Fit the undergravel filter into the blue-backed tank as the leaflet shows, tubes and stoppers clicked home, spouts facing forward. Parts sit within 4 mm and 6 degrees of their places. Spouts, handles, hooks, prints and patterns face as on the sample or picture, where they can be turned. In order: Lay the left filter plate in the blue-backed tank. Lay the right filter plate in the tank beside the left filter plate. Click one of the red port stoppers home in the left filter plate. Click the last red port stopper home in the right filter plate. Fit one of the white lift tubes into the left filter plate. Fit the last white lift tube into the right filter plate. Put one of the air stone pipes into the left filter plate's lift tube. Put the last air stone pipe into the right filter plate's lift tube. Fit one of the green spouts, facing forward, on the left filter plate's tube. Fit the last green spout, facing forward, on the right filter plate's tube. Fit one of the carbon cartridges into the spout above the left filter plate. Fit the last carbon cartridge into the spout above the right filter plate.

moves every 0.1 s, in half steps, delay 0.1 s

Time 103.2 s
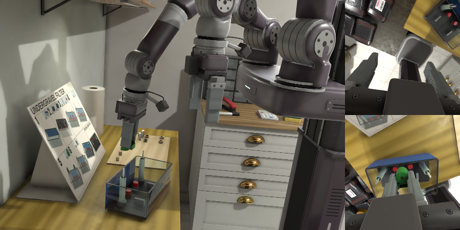C516 R474594472492600503528500596022e518489504 L517552429500600500472500596094e556440448

R509498425
R507500445498502500500
R506506464
R505512480500502500500
R502508492
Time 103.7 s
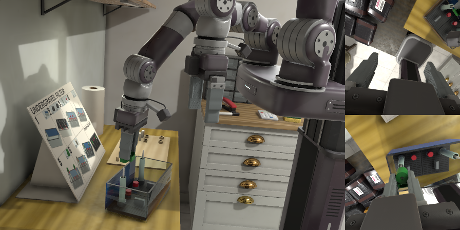C516 R475595460492600503530500595022e521498498 L517552429500600500472500596094e556440449

hold
R502498502
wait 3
R500498504
hold
hold
